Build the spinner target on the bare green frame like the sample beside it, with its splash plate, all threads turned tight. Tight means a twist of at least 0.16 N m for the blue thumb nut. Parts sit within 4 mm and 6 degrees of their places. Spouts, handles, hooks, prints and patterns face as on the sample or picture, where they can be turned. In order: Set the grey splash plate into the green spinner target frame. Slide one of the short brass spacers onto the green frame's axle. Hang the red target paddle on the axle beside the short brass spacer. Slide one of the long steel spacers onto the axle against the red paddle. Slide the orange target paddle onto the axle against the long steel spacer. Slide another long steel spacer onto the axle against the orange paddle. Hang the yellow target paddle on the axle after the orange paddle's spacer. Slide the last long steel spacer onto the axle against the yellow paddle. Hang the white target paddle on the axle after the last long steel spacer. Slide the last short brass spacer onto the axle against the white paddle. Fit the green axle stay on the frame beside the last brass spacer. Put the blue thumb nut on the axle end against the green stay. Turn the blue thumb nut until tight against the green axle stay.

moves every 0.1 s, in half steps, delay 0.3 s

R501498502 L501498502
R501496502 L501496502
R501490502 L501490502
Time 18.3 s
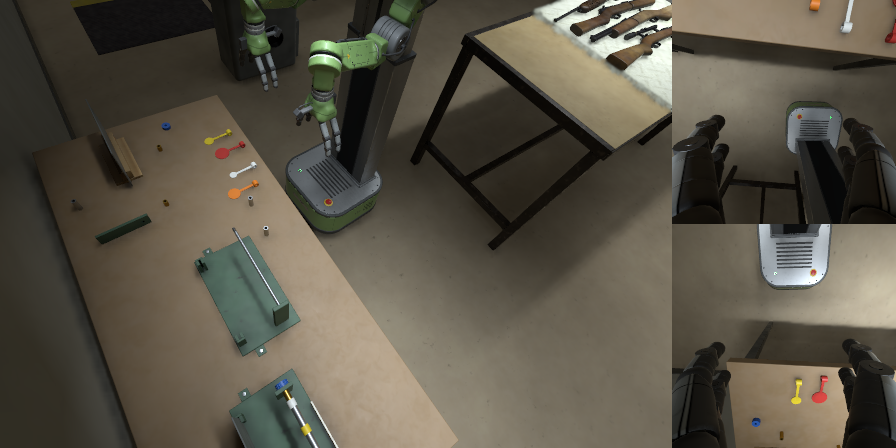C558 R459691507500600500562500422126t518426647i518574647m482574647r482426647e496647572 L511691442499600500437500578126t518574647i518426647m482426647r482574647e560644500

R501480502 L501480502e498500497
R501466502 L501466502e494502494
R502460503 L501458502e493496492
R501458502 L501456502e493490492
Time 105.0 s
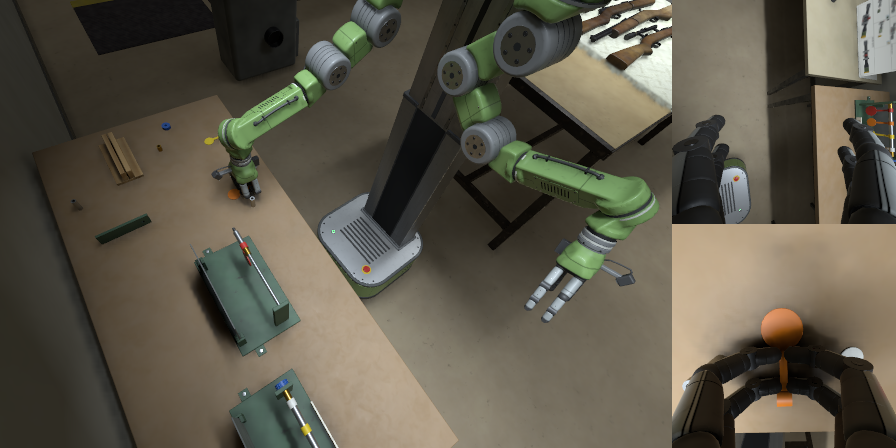C558 R456734417499600500444500583002t518491629i518508629m482509630r482490630e514645462 L641668310483586451422458454126t518574647i518426647m482426647r482574647e612641401

R501448502t500507496i500488493m500487492
R501456502
R499470503
hold
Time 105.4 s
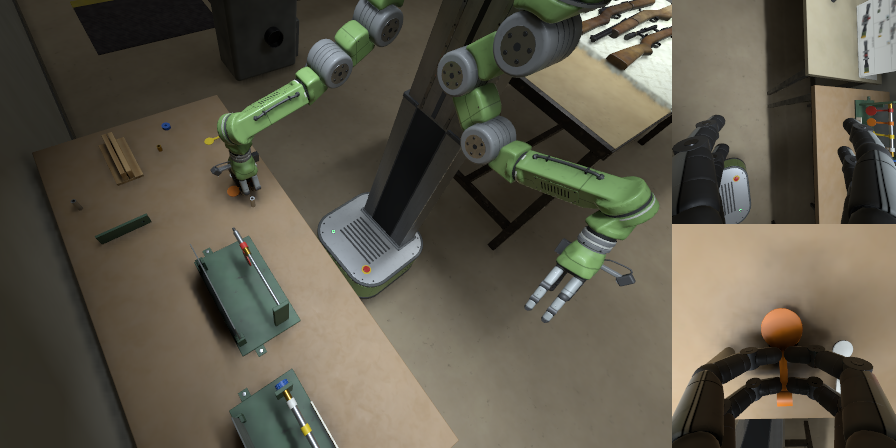C558 R456728417499600500444500583001t518491629i518508629m482509630r482490630e515644463 L641668310483586451422458454126t518574647i518426647m482426647r482574647e612641401

hold
R501498502
hold
hold
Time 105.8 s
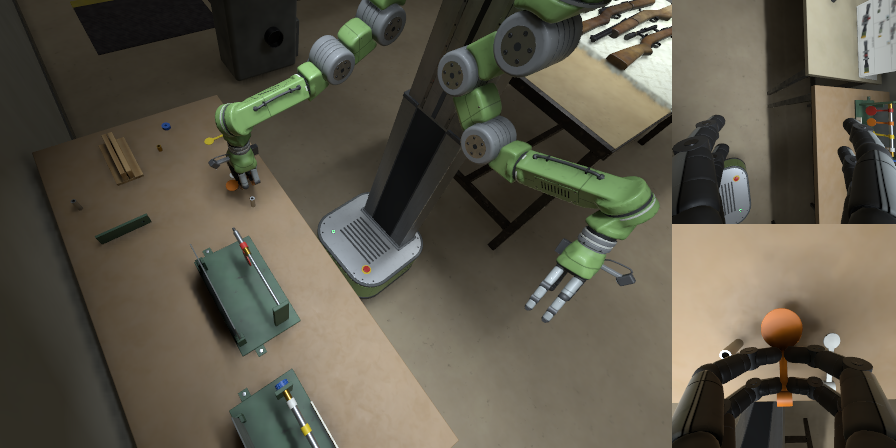C558 R456721417499600500444500583001t518491629i518508630m482509630r482490630e516642463 L641668310483586451422458454126t518574647i518426647m482426647r482574647e612641401

R501496502498494501500
R502492499498488501500
R501486495497476507500
R502480492496466509500
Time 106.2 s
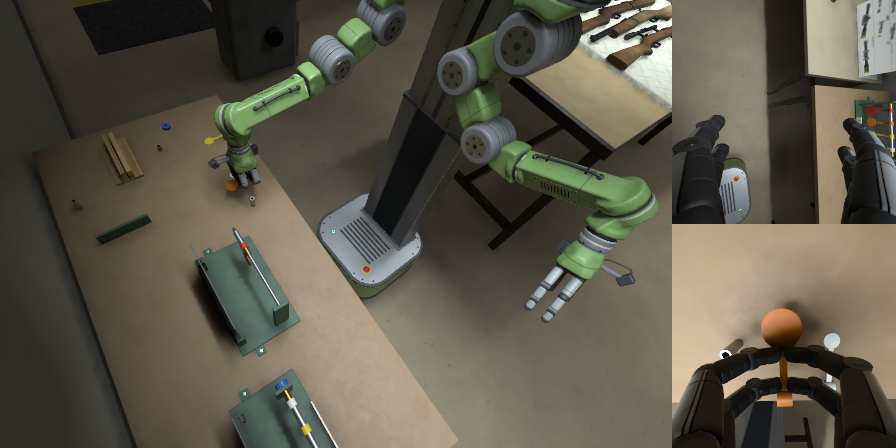C558 R456721417500600500444500583001t518491629i518508630m482509630r482490630e516642463 L641668310483586451422458454126t518574647i518426647m482426647r482574647e612641401

R502476487496456512500
R504476484495450515500
R504478479496446516500r500514491
R504480479496446516500
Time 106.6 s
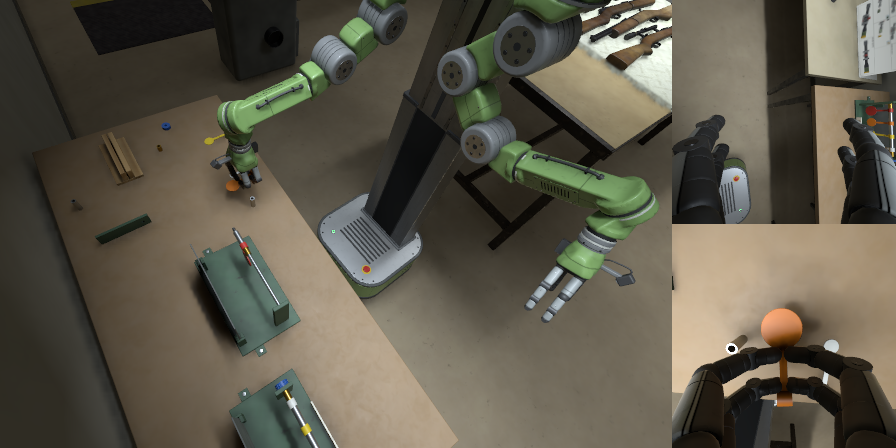C558 R456719416496600498432499573001t518491629i518508630m482509630r482490630e518643464 L641668310483586451422458454126t518574647i518426647m482426647r482574647e612641401

R503480477499446517500
R503482477500446519500
R502484476501448521500
R504484476502448520500
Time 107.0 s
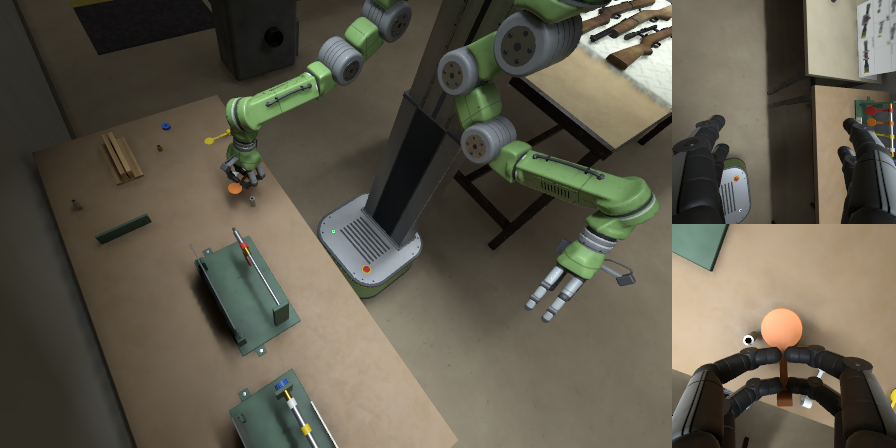C558 R456714411486599491409491540001t518491629i518508630m482509630r482491630e524645467 L641668310483586451422458454126t518574647i518426647m482426647r482574647e612641401

R503484475503448521500
R503484475503448521500
R503488475505448523500
R503488475507450524500
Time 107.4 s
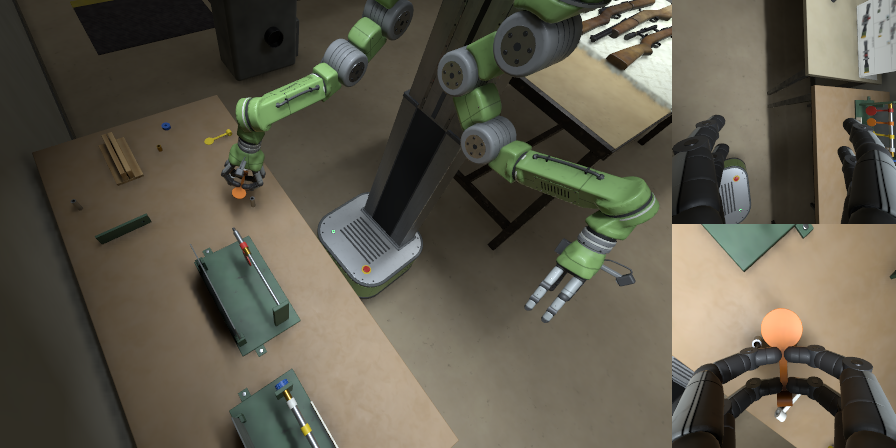C558 R457711405477596486403477503001t518491629i518508630m482509630r482491630e527646468 L641668310483586451422458454126t518574647i518426647m482426647r482574647e612641401

R502488473507450524500
R502488473508452525500
R504488472509452527500
R505490474511452526500
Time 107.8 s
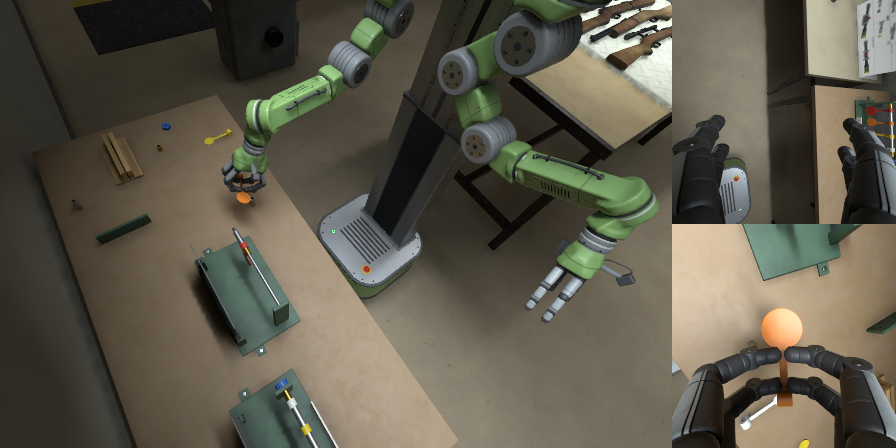C558 R457709400469593480411464472001t518491629i518508630m482509630r482491630e529648469 L641668310483586451422458454126t518574647i518426647m482426647r482574647e612641401

R504490472514452527500
R502490473514452527500
R502492473515454528500
R502494473516456530500
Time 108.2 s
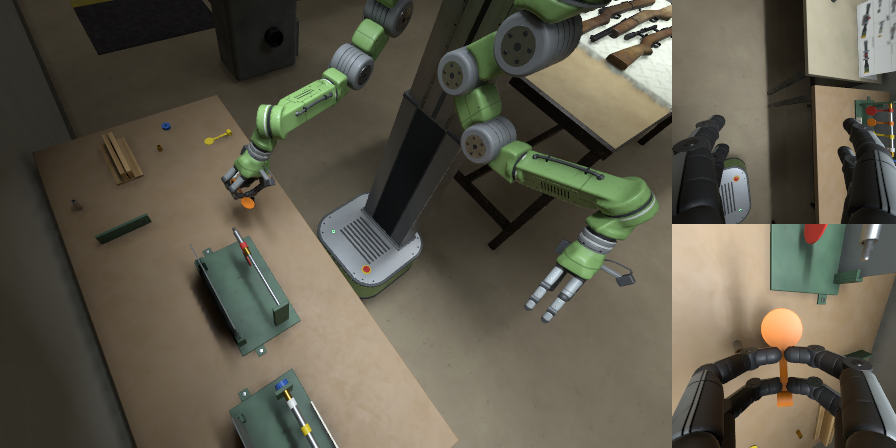C558 R457706393459588474437453438001t518491629i518508630m482509630r482491630e532650469 L641668310483586451422458454126t518574647i518426647m482426647r482574647e612641401

R503494470516456530500
R503494470516456530500t500506497i500488494
R503496470519456531500
R504500472520458533500
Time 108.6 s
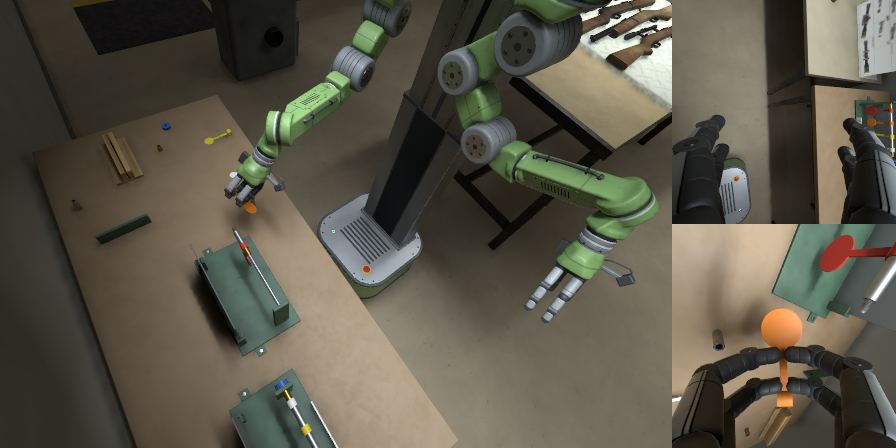C558 R457705387452583470467451419001t518491629i518508630m482509630r482491630e533651468 L641668310483586451422458454126t518574647i518426647m482426647r482574647e612641401

R505500469520460533500
R505502469522460533500
R504506467522462533500
R504510467522464533500
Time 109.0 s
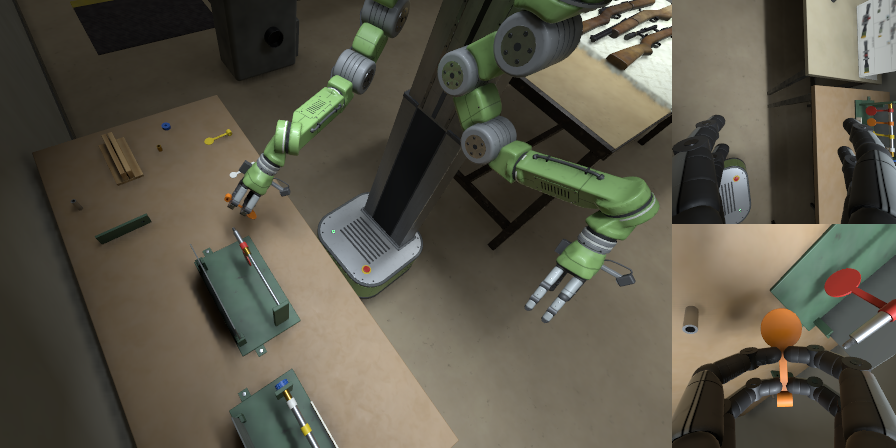C558 R457704380445576465504460408001t518490630i518508630m482509630r482491630e533652467 L641668310483586451422458454126t518574647i518426647m482426647r482574647e612641401

R504512472520468530500
R503514475518472526500
R502514480512480521500
R502512485509486515500
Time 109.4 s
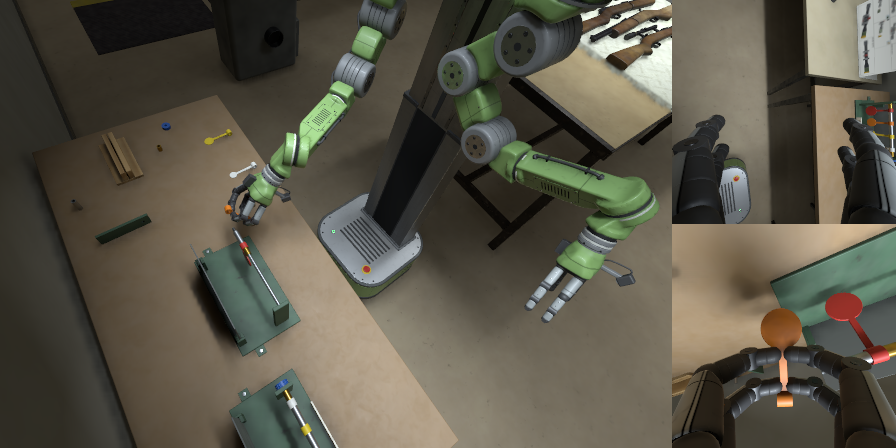C558 R458706372438567460539483410001t518490630i518508630m482509630r482491630e534654464 L641668310483586451422458454126t518574647i518426647m482426647r482574647e612641401

R502508492505492509500t500505497i500491494m500489493r500512492
R501504497503496505500t500504499i500493496m500491495r500510494
hold
Rt500504498
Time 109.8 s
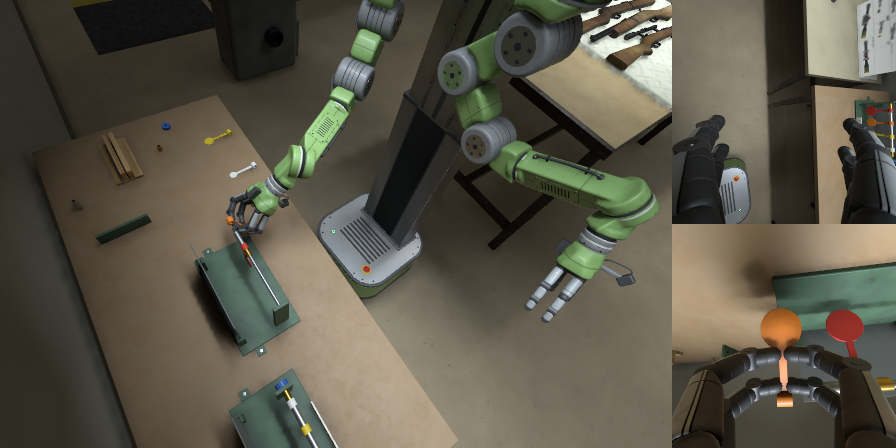C558 R458709368434562458552497415001t518490630i518508630m482509630r482491630e533654462 L641668310483586451422458454126t518574647i518426647m482426647r482574647e612641401

R501498502
hold
hold
hold
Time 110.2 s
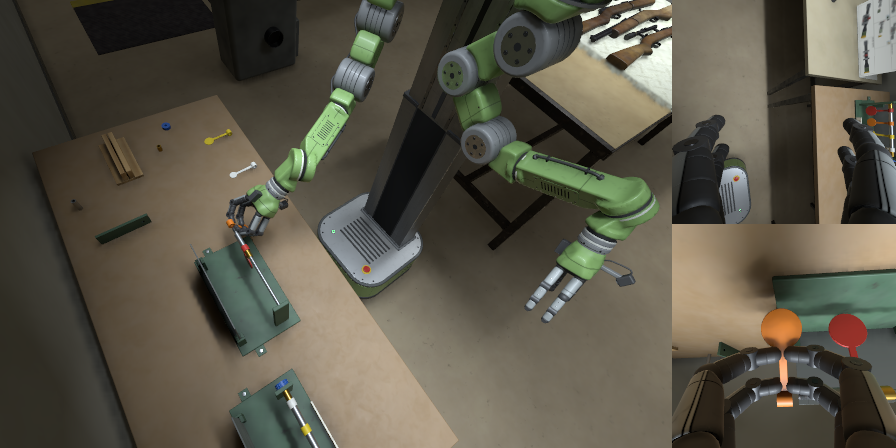C558 R458709367434562457553499415001t518490630i518508630m482510630r482490630e533655462 L641668310483586451422458454126t518574647i518426647m482426647r482574647e612641401

hold
R499498503502498499500
hold
R503498501
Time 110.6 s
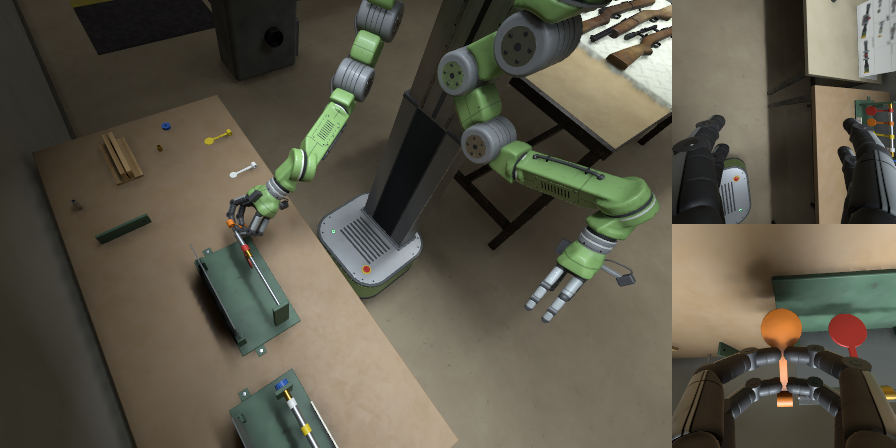C558 R458709367434562457553499415001t518490630i518508630m482510630r482490630e533655462 L641668310483586451422458454126t518574647i518426647m482426647r482574647e612641401

R503498498501500497500
R504498495
R506496494
R506498494i499492495m499490494r499511493
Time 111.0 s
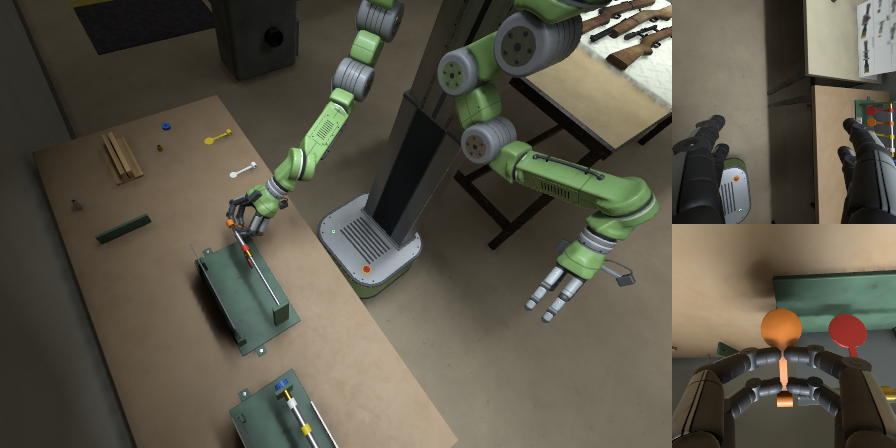C558 R458709367435563457554499416001t518490630i518508630m482510630r482490630e533654461 L641668310483586451422458454126t518574647i518426647m482426647r482574647e612641401

R506498494
Ri499492495m499490494
R502498499m499490494r499511493
Ri499492495m499491495r499510494
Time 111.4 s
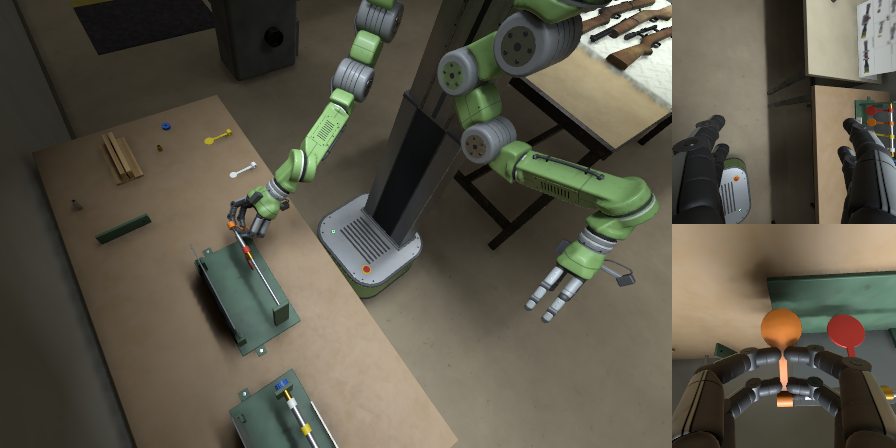C558 R459709366435563458554499416001t518490630i518508630m482509630r482490630e533654460 L641668310483586451422458454126t518574647i518426647m482426647r482574647e612641401

Ri499492495m499491495r499510494
Ri499492495m499491495r499510494
hold
R501498502
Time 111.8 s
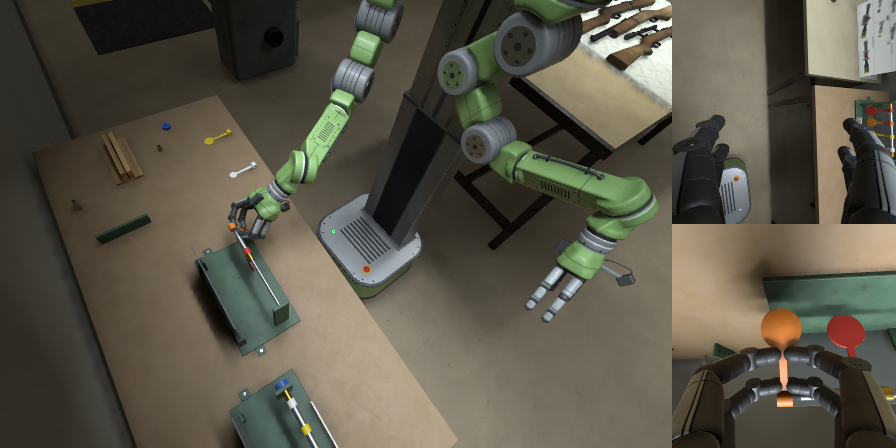C558 R460709365435563458554499416001t518490630i518508630m482509630r482490630e533654460 L641668310483586451422458454126t518574647i518426647m482426647r482574647e612641401

R503498498
R506498494i499492495m499491495r499510494
R510498489i499492495m499491495r499510494
R513496483i499492495m499491495r499510494
R515496482i499492495m499491495r499510494
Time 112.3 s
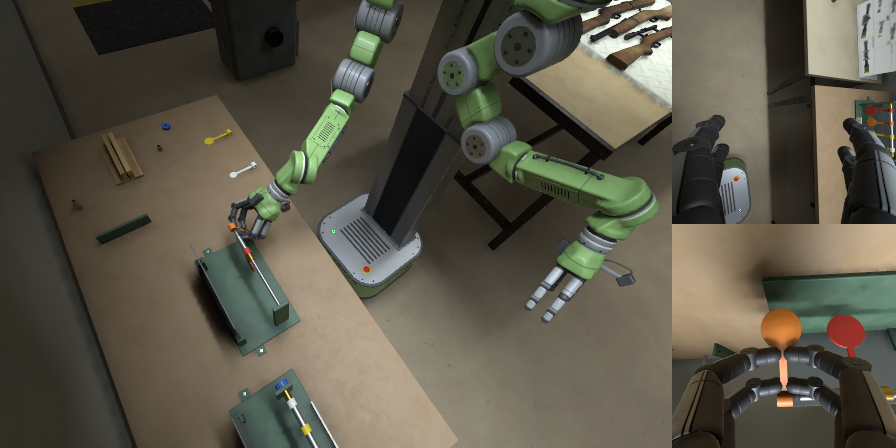C558 R460709364435563458554499416001t518490630i518508630m482509630r482490630e533654459 L641668310483586451422458454126t518574647i518426647m482426647r482574647e612641401

R516496481t500503498i499494496m499494496r499509495
R511498487t500501499i500498499m500498499r500504498
R506498491t500499500i500501500m500501500r500501500
Rm500501500r500499500
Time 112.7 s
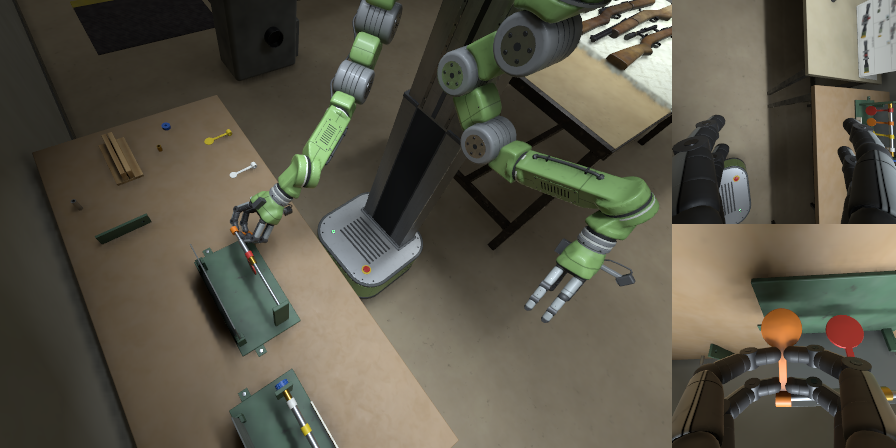C558 R462709361435563458554499416002t518490630i518508630m482509630r482490630e533653457 L641668310483586451422458454126t518574647i518426647m482426647r482574647e612641401

Rt500498500i500502500m500502500r500499500
Rt500497500i500503500m500503500r500498500
Rt500494500i500509500m500506500r500494500
Rt500492500i500513500m500510500r500490499
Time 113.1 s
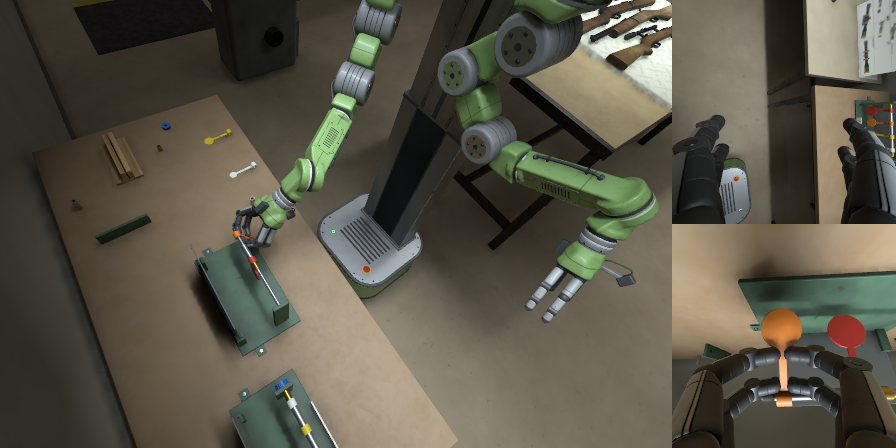C558 R464709359435563458554499416003t518489630i518508630m482510630r482489631e533653456 L641668310483586451422458454126t518574647i518426647m482426647r482574647e612641401

Ri500513499m500511500
Ri500509500m500510500r500496500
Ri500501501r500500501
Ri500497501m500504501
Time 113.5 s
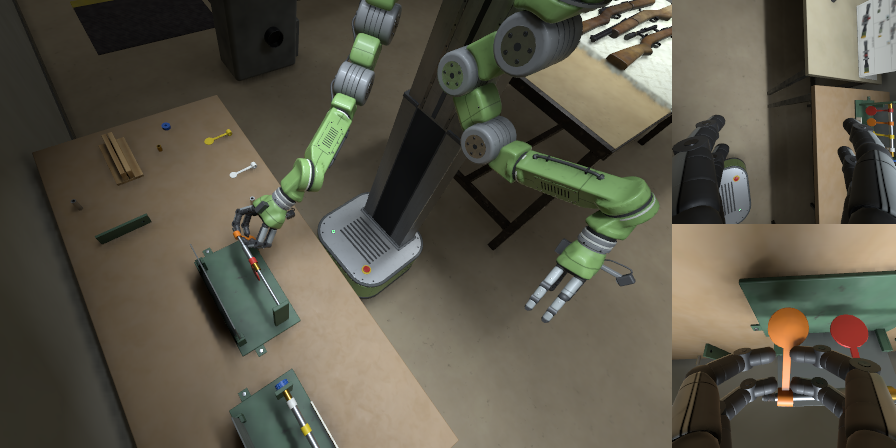C558 R463709359435563458554499416017t518483630i518516630m482515630r482483630e533653456 L641668310483586451422458454126t518574647i518426647m482426647r482574647e612641401

Rm500501501
Rm500500501
Rm500499501
Rm500498501
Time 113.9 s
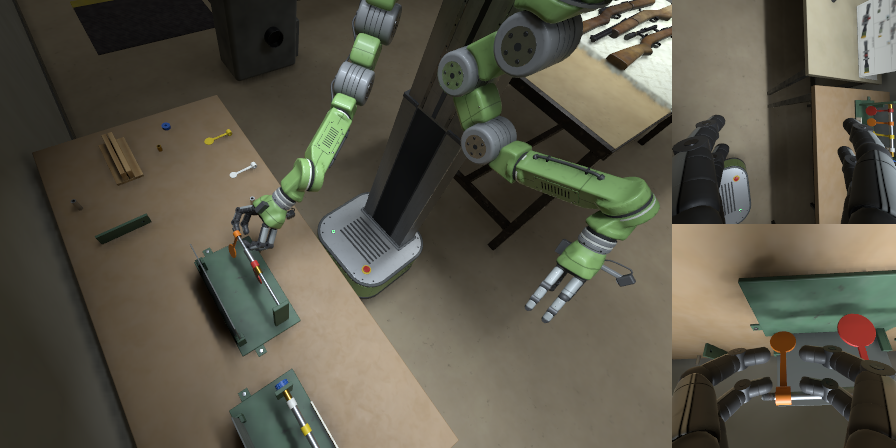C558 R464709359435563457554499416026t518480630i518522631m482524630r482480631e533653456 L641668310483586451422458454126t518574647i518426647m482426647r482574647e612641401

Rm500498501
Rm500497500
hold
R502498503
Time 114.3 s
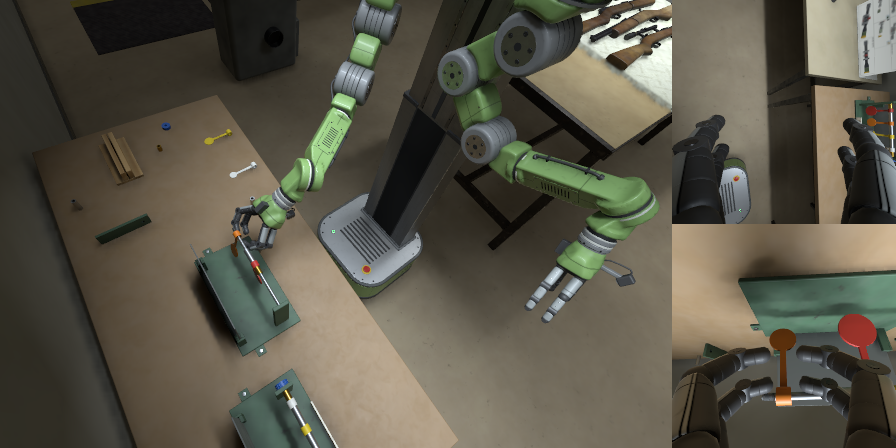C558 R463709359435563458554499416024t518480630i518520631m482523631r482480631e533653456 L641668310483586451422458454126t518574647i518426647m482426647r482574647e612641401

R503496505
R508490509
R517482516496502498500
R525474522493506492500t500501501m500499500
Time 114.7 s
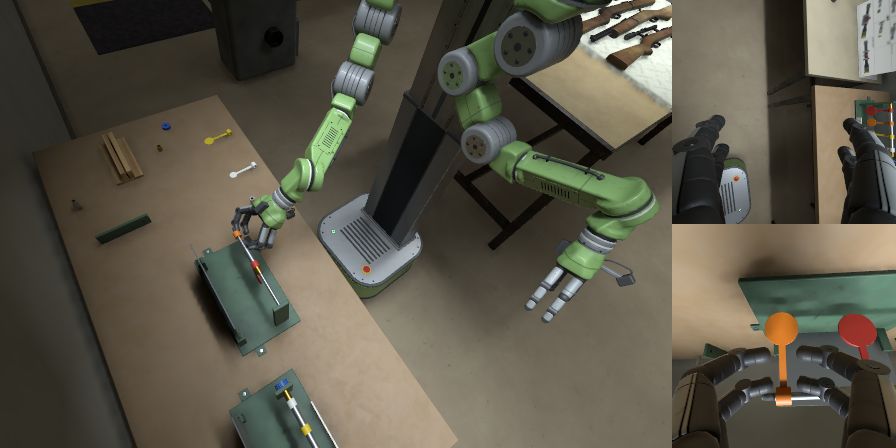C558 R464709359435563458554499416024t518480630i518520631m482521631r482480631e533653456 L641668310483586451422458454126t518574647i518426647m482426647r482574647e612641401

R528468530485510486500
R524468532478514478500
R515476536472520470500
R506480534468524463500
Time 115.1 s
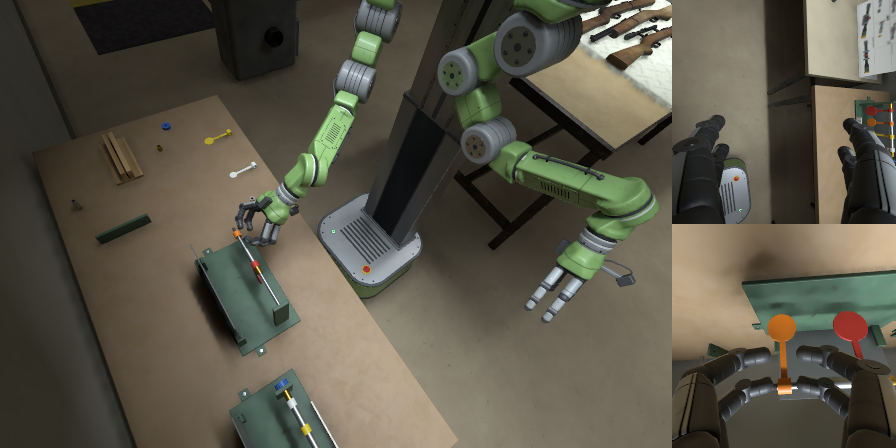C558 R467705362436564457552494415024t518480631i518520631m482520631r482480631e536653462 L641668310483586451422458454126t518574647i518426647m482426647r482574647e612641401

R500486535466526460500
R497488534467526461500
R495492534469526460500
R495494534471526459500
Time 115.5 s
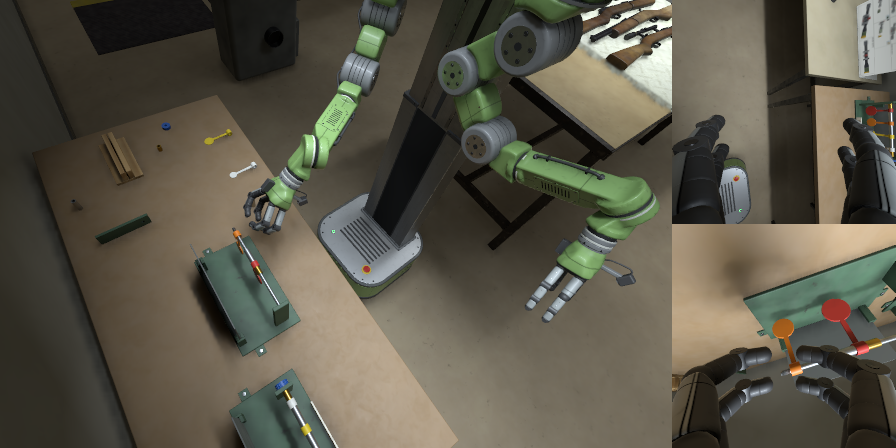C558 R471701369445568452535467412023t518481631i518520631m482520631r482480631e538654470 L641668310483586451422458454126t518574647i518426647m482426647r482574647e612641401

R492494533472528458500
R492496533476528456500
R492498533476528456500
R492500533478528455500
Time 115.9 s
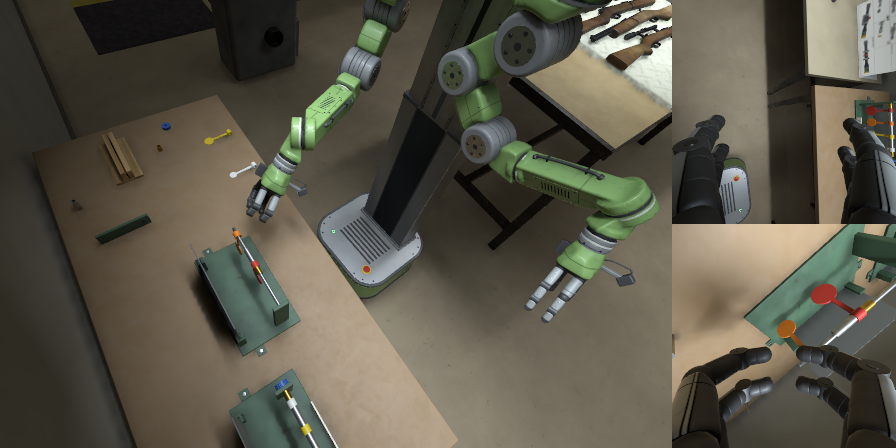C558 R470699374454571447509444418023t518481631i518520631m482520631r482480631e538653474 L641668310483586451422458454126t518574647i518426647m482426647r482574647e612641401

R489502532479528457500
R488502531480530456500
R489506532482530455500
R489506532484530454500
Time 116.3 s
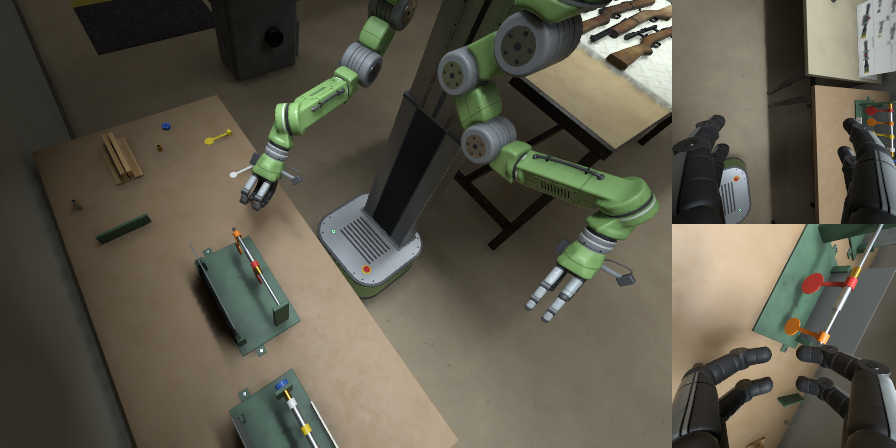C558 R468699381467574442470433432023t518481631i518520631m482520631r482480631e538652477 L641668310483586451422458454126t518574647i518426647m482426647r482574647e612641401

R489510532485528453500
R488512531488528453500
R487514529490530452500
R489518528490530452500
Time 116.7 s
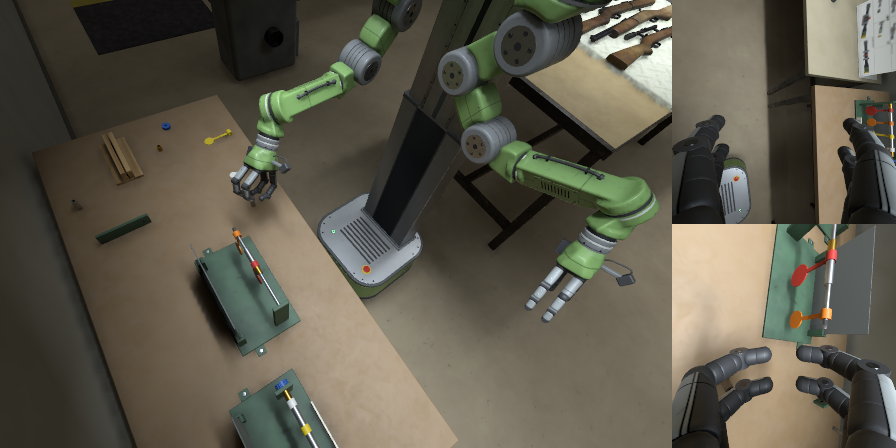C558 R467700386477575439440439448023t518481631i518520631m482520631r482480631e537651478 L641668310483586451422458454126t518574647i518426647m482426647r482574647e612641401

R489524528492530451500
R489530525494528455500
R490534522495528456500
R493538519498524462500
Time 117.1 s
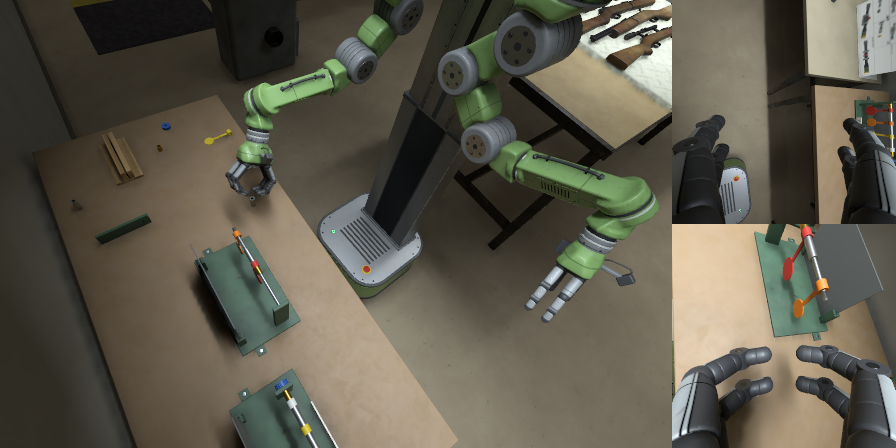C558 R464704393491576435411464471023t518481631i518520631m482520631r482480631e532650477 L641668310483586451422458454126t518574647i518426647m482426647r482574647e612641401

R494536513499518471500
R498528508499512479500
R501518506500508488500
R500508504
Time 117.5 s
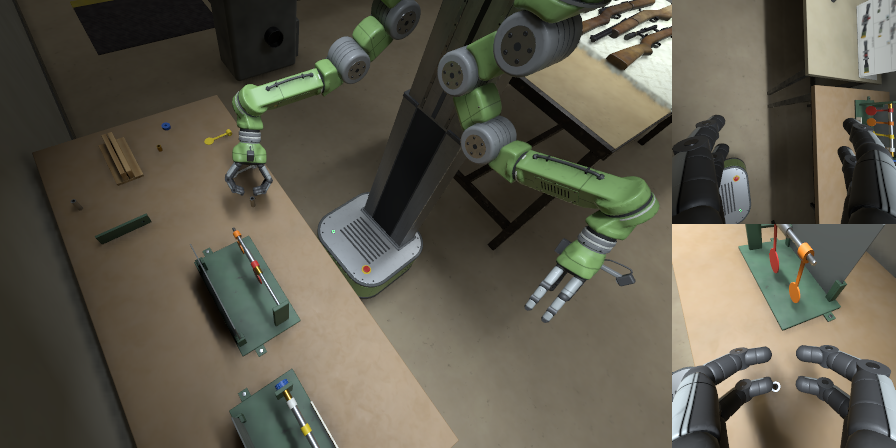C558 R463711397501575434401492489023t518481631i518520631m482520631r482480631e527650475 L641668310483586451422458454126t518574647i518426647m482426647r482574647e612641401

hold
R501500502500500500500
R501500502
hold
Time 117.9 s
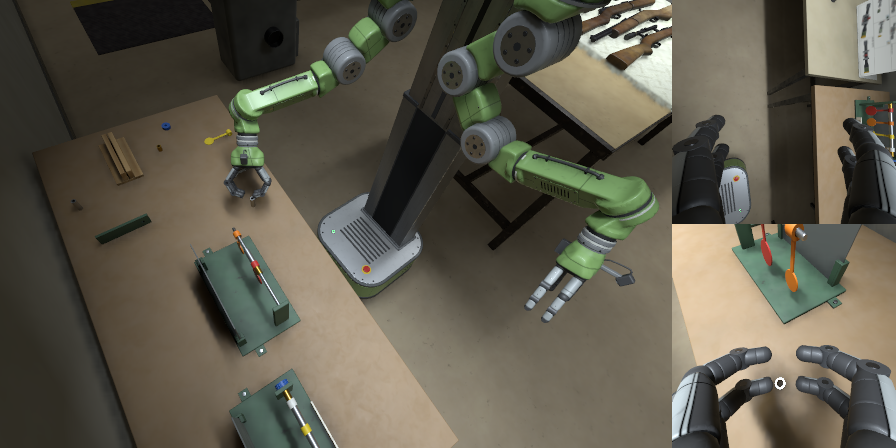C558 R462715397504574433400499493023t518481631i518520631m482520631r482480631e526650475 L641668310483586451422458454126t518574647i518426647m482426647r482574647e612641401

R501500502
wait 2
R504504502
R505510501501500497500
R507522500
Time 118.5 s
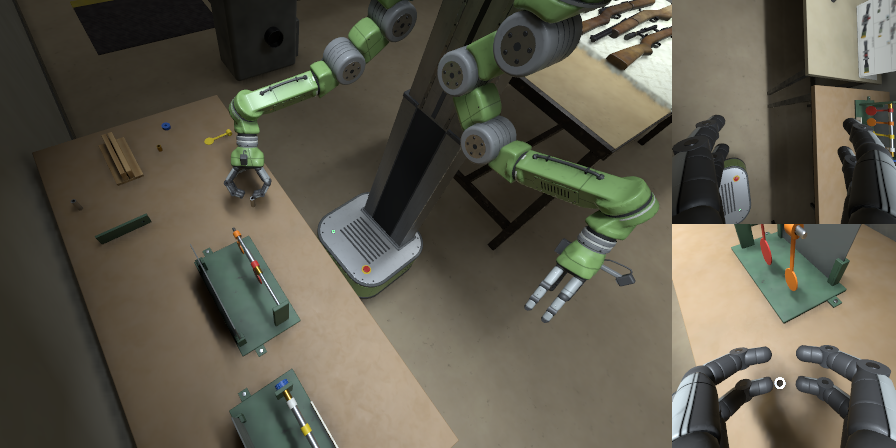C558 R462715397504575433400499493023t518481631i518520631m482520631r482480631e526650475 L641668310483586451422458454126t518574647i518426647m482426647r482574647e612641401

R506532499
R507542500
R504544500
R503536501
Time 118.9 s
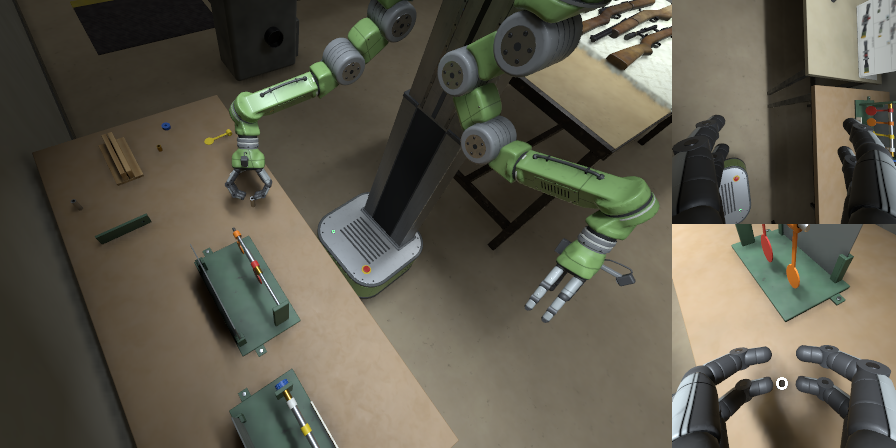C558 R463719397505575434400501493023t518481631i518520631m482520631r482480631e525651474 L641668310483586451422458454126t518574647i518426647m482426647r482574647e612641401

R501524502
R502514503
R499506503
hold
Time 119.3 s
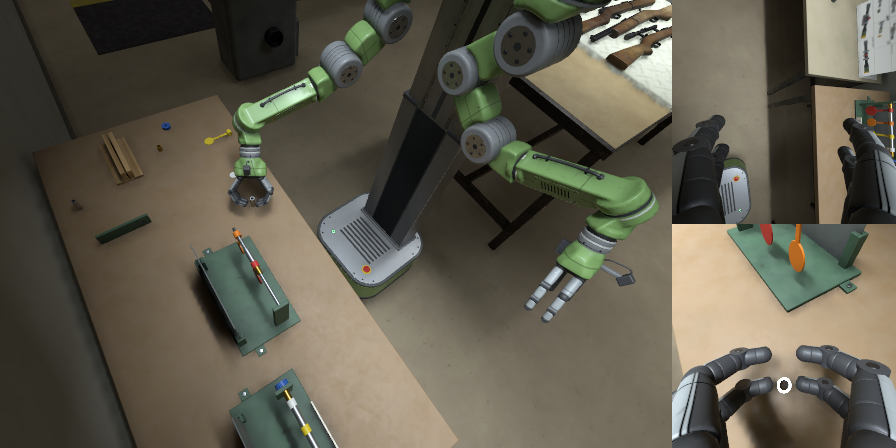C558 R464727397505575434400501493023t518481631i518520631m482520631r482480631e524652473 L641668310483586451422458454126t518574647i518426647m482426647r482574647e612641401

hold
hold
Rt500505500i500495500m500494500r500505500
hold
